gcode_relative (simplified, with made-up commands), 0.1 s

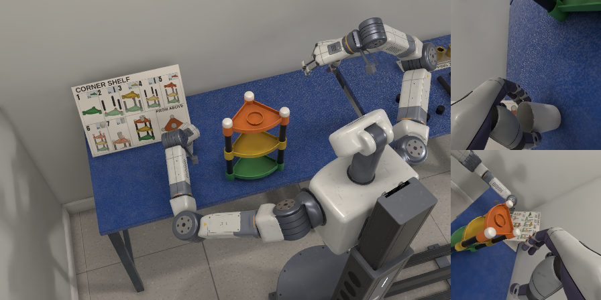R 410 -112 477, 36 0 -93, 34 93 13, 60, tips 15 9 124, 24 84 125, 7 84 125, -10 40 66, -21 39 59. L 665 281 77, 41 12 -90, -26 97 0, 51, tips 15 -12 125, 24 -77 126, 6 -78 125, -10 -40 64, -21 -39 58. Base. Camera -434 703 1632, 51 -28 -81, -52 -86 -3

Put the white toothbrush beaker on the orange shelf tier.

T1 G91 G1 X0.0 Y0.0 Z0.0 A0.0 B0.0 C0.0 S60.1
T2 G91 G1 X-0.9 Y-2.0 Z15.0 A0.0 B0.0 C0.0 S35.9
T2 M100 (index) 0.0 2.3 0.0
T2 M100 (middle) -0.2 1.2 0.6
T2 M100 (ring) 0.0 0.0 -1.8
